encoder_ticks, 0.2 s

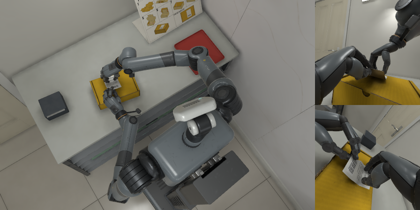R joints 57 33 -74 77 79 -35 -18, 615 13 98, 3 5 -100, 40 92 5, 21, tips 17 28 124, 25 65 124, 6 65 125, -14 66 121. L joints 0 22 -46 99 89 44 -34, 549 47 120, 81 -44 -39, -57 -47 -67, 0, tips 16 -40 123, 24 -54 125, 6 -54 123, -13 -48 120. Torso joints 778. Base. Camera -35 257 1572, 24 -23 -94, -61 -79 4
2695,2423,1209,2925,2950,1649,1840,21,17,28,124,25,65,124,6,65,125,-14,66,121,2044,2298,1530,3170,3065,2545,1660,0,16,-40,123,24,-54,125,6,-54,123,-13,-48,120,778,0,0,2048

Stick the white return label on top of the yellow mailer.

2689,2418,1209,2913,2958,1655,1826,21,16,28,123,25,65,124,6,66,124,-14,66,121,2045,2297,1531,3169,3068,2543,1660,11,17,-31,123,25,-63,125,6,-62,124,-14,-60,121,778,0,0,2048
